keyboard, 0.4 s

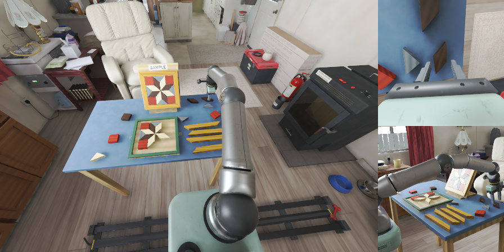R 150 644 807, -2 98 19, -8 -19 98, 50. Base. Camera 689, 0 78 62, 100 0 0

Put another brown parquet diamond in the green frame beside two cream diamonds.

> f19 w1
